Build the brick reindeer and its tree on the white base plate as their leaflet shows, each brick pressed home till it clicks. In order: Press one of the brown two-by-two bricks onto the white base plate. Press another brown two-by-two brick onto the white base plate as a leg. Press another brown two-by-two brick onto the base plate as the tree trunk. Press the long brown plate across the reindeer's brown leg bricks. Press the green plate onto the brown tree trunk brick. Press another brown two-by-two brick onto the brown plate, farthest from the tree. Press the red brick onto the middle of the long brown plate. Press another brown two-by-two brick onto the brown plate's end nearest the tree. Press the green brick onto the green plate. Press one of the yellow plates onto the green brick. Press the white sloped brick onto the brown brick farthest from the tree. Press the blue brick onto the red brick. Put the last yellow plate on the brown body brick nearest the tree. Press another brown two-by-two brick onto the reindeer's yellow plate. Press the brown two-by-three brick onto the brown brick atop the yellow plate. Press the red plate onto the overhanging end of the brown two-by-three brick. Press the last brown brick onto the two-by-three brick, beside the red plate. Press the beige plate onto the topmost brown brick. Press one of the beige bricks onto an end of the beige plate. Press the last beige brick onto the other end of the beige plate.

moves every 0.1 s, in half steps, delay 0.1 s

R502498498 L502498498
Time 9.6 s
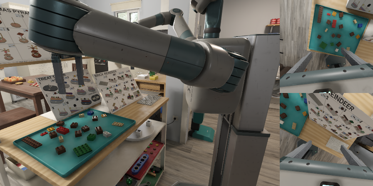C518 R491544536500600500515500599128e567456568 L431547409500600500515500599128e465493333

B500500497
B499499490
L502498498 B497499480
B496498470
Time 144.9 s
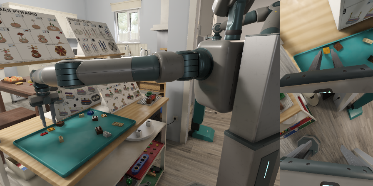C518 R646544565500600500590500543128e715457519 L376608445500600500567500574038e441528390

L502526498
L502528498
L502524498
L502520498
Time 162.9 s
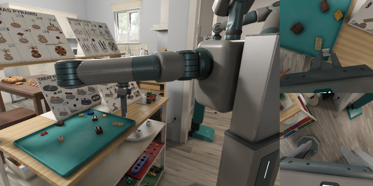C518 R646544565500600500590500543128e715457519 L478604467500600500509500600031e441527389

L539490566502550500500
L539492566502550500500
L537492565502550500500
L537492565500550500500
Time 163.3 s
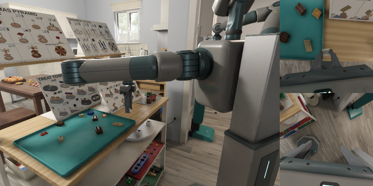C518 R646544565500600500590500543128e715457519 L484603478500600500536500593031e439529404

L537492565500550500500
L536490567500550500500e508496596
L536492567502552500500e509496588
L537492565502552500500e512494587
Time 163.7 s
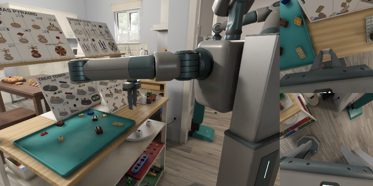C518 R646544565500600500590500543128e715457519 L489602489500600500561500579031e439529418

L537492565502550500500
L537492565500550500500
L537490565500550500500
L537492565500550500500
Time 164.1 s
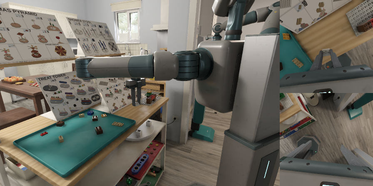C518 R646544565500600500590500543128e715457519 L495601499500600500581500559031e441528432

L537492565502550500500
L537492565502550500500
L537492565502550500500
L537492565502552500500
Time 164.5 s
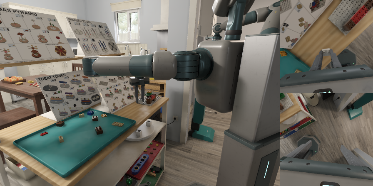C518 R646544565500600500590500543128e715457519 L501600510500600500594500534031e445528445

L537492565500552500500
L537492565500550500500
L537492565500550500500e536492571
L537492565502550500500e538492570
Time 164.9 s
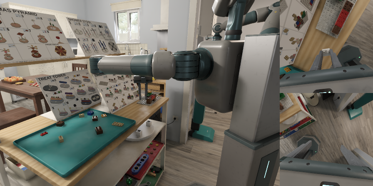C518 R646544566500600500590500543128e715457519 L506599521500600499600500507031e449528456

L534490567502550500500e537490565
L535492565502550500500
L535492565502550500500
L535494563502550500500
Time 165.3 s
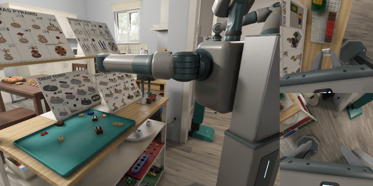C518 R646545566500600500590500543128e715458519 L512598532500600500598500478031e455527467

L535498563502546500500
L530508552502536500500
L519520533502522500500
L509524514
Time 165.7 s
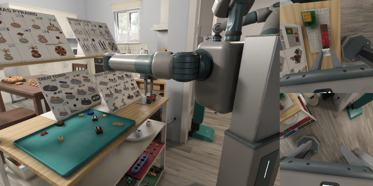C518 R646544566500600500590500543128e715458519 L517599542500600500590500456031e462527476

L502518502
hold
L498502498500500500500
hold
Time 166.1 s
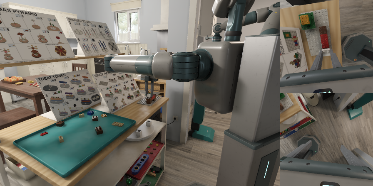C518 R646544565500600500590500543128e715458519 L518602543500600501588500453031e463529478

hold
L498502498
L499504496
L499506496
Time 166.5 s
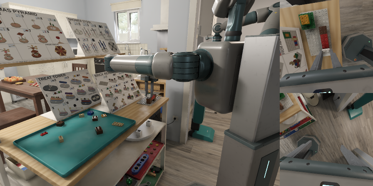C518 R646544566500600500590500543128e715458519 L518602543500600500588500453031e463529478

L499506496
L498506498
L498508498
L500512498
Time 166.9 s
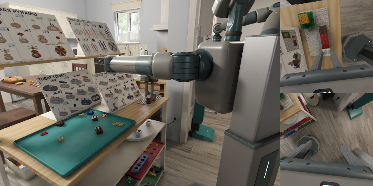C518 R646544566500600500590500543128e715458519 L518603543500600500588500453031e463530478

L500516498
L500520498
L500524498
L500520498
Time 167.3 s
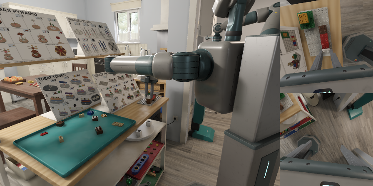C518 R646544565500600500590500543128e715458519 L518604543500600500588501453031e463531478

hold
L500510498
L501502496
L501498496
L501496496
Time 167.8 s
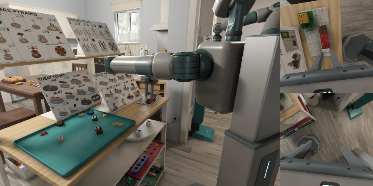C518 R646545565500600500590500543128e715458519 L518604543500600500588500453031e463531478

hold
hold
hold
L498496498
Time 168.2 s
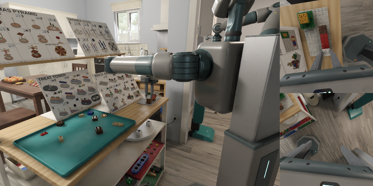C518 R646544566500600500590500543128e715458519 L518604543500600500588500453031e463531478

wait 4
L498496498
hold
hold
hold
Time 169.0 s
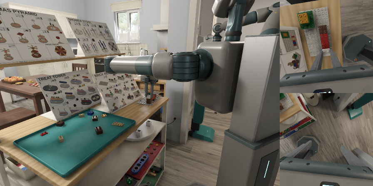C518 R646544566500600500590500543128e715458519 L518604543500600500588500453031e463530478

L499498496500500500513
hold
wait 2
L498486498
L498466498
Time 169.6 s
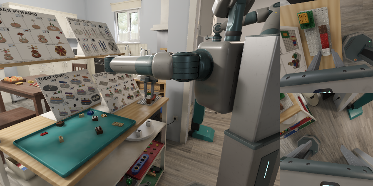C518 R646544566500600500590500543128e715458519 L518604543500600500588500453044e463530478

L490446488
L474436470
L451448444500498500500
L430472419500496500500e443480416
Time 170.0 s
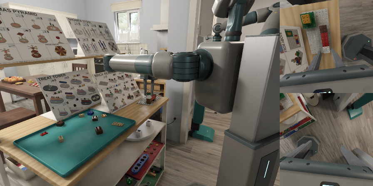C518 R646545566500600500590500543128e715458519 L516597541500600500588500453044e462527476

L413494401500494500500
L407506393500492500500
L405510391498492500500
L405512391498492500500
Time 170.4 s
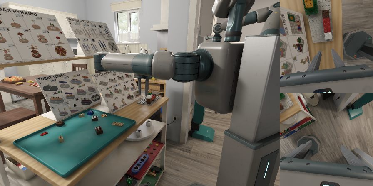C518 R646544565500600500590500543128e715458519 L504594528500600501590501456044e451525461

L405512391498494500500
L405512391500494500500
L405512391500494500500e465504361
L405512391500492500500e473500361
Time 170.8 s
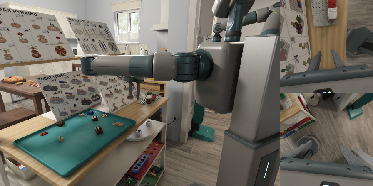C518 R646544565500600500590500543128e715458519 L489597511500600500591500459044e443527439

L402512395498492500500e480498360
L397514402498492500500
L388514414498494500500
L378514432500494502500
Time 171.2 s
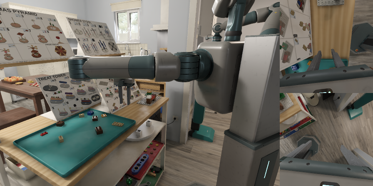C518 R646544565500600500590500543128e715458519 L471599492500600500593500463044e439527411

L369514453500494502500
L364512474500492502500
L362512496500492502500
L361512517500492502500e499500516
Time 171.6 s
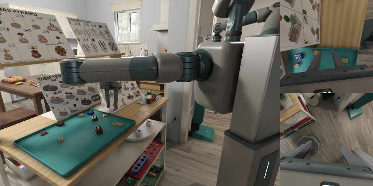C518 R646544565500600500590500543128e715458519 L453601485500600500594500466044e439528401

L366512530500494502500e498500538
L373510538500494502500e497500549
L388508535502494502500e497500553
L403508532502494502500e499502551
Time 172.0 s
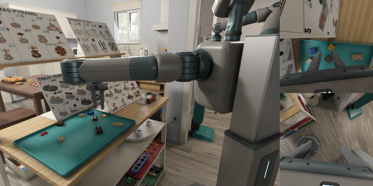C518 R646544565500600500590500543128e715458519 L431603488501600500595499470044e439528404

L427510525e500508545
L453518516e499510533
Re497498505 L477522509
hold
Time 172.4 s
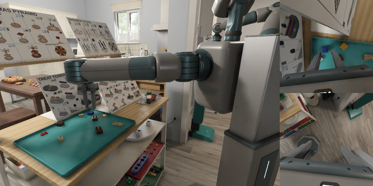C518 R646544565500600500590500543128e715458519 L417606493501600500596499472044e439528411

hold
hold
hold
hold
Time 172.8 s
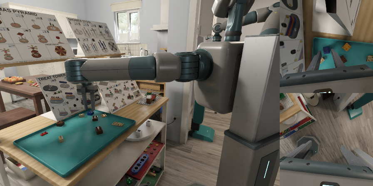C518 R646544565500600500590500543128e715458519 L416608493500600500596500472044e439528412

hold
hold
hold
L504498501
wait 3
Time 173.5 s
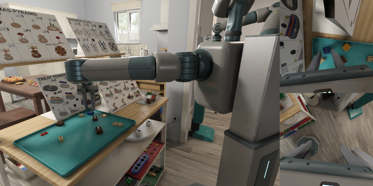C518 R646544565500600500590500543128e715458519 L417608494500600500596500472044e439528412

hold
L502508498
L502518498
L502528498
L502530498
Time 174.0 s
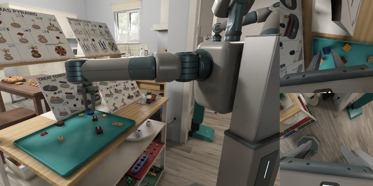C518 R646544565500600500590500543128e715458519 L417610494500600500596500472044e439529412

L502526498
L502520498
hold
hold
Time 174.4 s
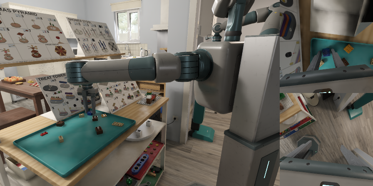C518 R646544565500600500590500543128e715458519 L417614494500600500596500472044e439531413

hold
hold
L500498498500500500460
L500498498500500500460
L500498498500500500464
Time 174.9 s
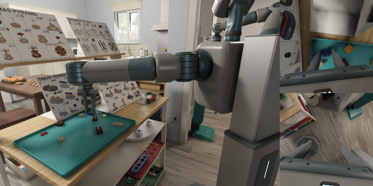C518 R646544565500600500590500543128e715458519 L417615494500600500596500472037e439531413

hold
L502494500
L502476498
L506452499
L528434494
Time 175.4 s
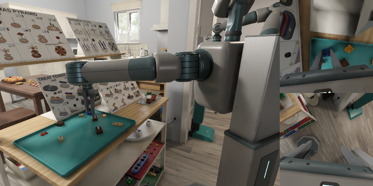C518 R646544565500600500590500543128e715458519 L417614494500600500596500472031e439531413

L556426486500502500500
L591436479500504500500
L617448472498506500500
L632460470498506498500
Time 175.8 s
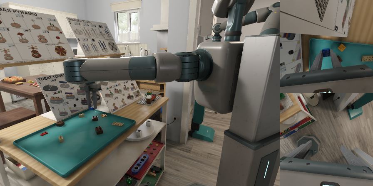C518 R646544565500600500590500543128e715458519 L423604492499600501596501472031e439527408

L639466471498506498500
L642470480498506498500
L643472491498508498500
L643476509498508498500
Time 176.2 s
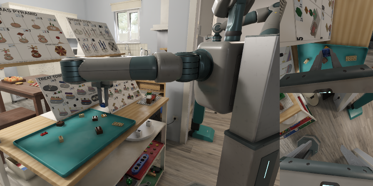C518 R646544565500600500590500543128e715458519 L444598488499600500595501469031e439526403

L641478529e497492569
L634484550498506498500e499492596
L626486569500506498500e507490616
L616492585500508498500e512496632
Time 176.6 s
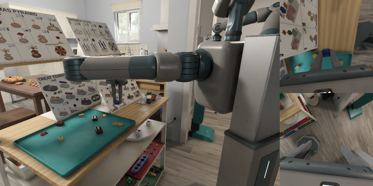C518 R646544565500600500590500543128e715458519 L466594492499600500594501465031e439525412

L608494597500508498500e520498642
L600496604e529500646
L597498607500506500500e538498645
L597498607502506500500
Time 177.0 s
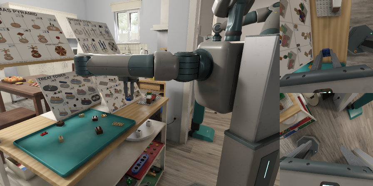C518 R646544565500600500590500543128e715458519 L484594507500600499592500462031e441525433

L595498607502508500500
L595498607
L595498609502508498500
L595498609e575500625
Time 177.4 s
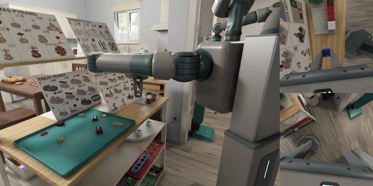C518 R646544566500600500590500543128e715458519 L501594526500600499591500458031e452525461

L593498608502506500500e577498617
L590498604502506500500e582498612
L584500594502506500500e582500600
L567514576
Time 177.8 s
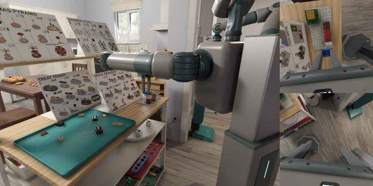C518 R646544566500600500590500543128e715458519 L514594542500600499589500455031e461524476

L550530554502504500500
L526540530
L512540513
L502528502
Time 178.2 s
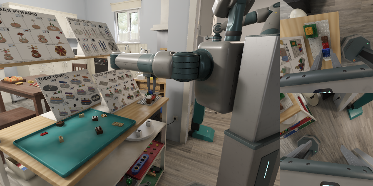C518 R647545566500600500590500543128e715458519 L523597553500600499588500453031e471526486

hold
L500504498
hold
hold
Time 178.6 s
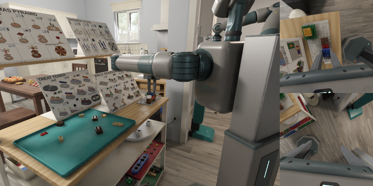C518 R646544566500600500590500543128e716458519 L524601553500600500588500453031e471529487

hold
hold
L497498495
L495498495
hold
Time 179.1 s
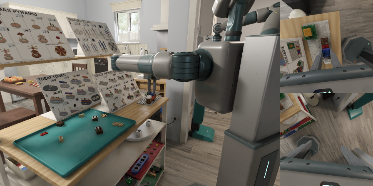C518 R646544566500600500590500543128e716458519 L524601553500600500588500453031e471529487

hold
hold
L498502498
L498504498
L498506498
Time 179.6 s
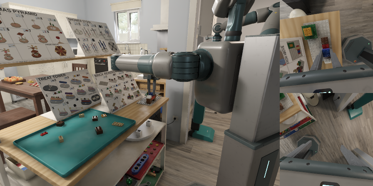C518 R646544566500600500590500543128e716458519 L523601553500600500588500453031e471529487

L500506498
L500506498
L500508498
L498512498
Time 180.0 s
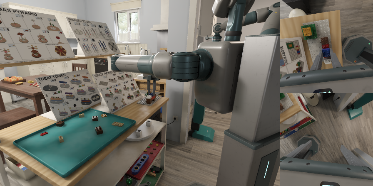C518 R646544566500600500590500543128e716458519 L523602553500600500588500453031e471529487

L498518498
L498522498
L498524498
L498522498500498500500
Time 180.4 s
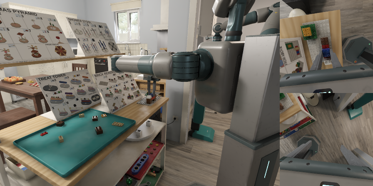C518 R647544565500600500590500543128e715458519 L523604553500600500588500453031e471530487

L498520498
L498512498
L498504498
L498500498
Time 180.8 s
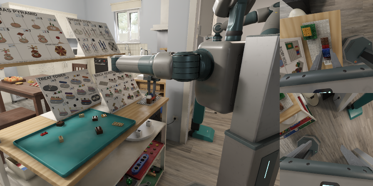C518 R647544565500600500590500543128e715458519 L523604553500600500588500453031e471531487

L498498498
hold
L499496496
hold
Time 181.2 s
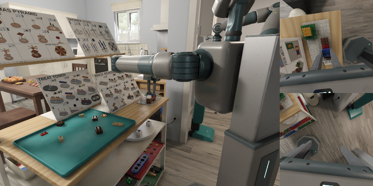C518 R646545566500600500590500543128e715458519 L523604554500600500589500454031e471530487

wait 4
L500496498
hold
hold
L498496498500500500511
hold
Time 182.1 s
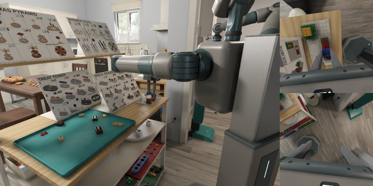C518 R646544566500600500590500543128e716458519 L523603553500600500589500454031e471530487

hold
hold
L500488498
L501464496
L488446487502498500500
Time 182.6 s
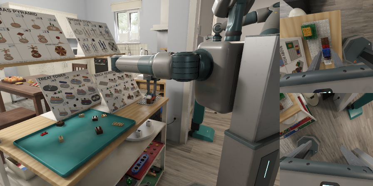C518 R646544566500600500590500543128e716458519 L523603553500600499589500454042e471530487

L466436468502492500500e468464470
L438450445500484498500e449472444
L412472423500474498500e428482417
L395496411500468498500e421496401
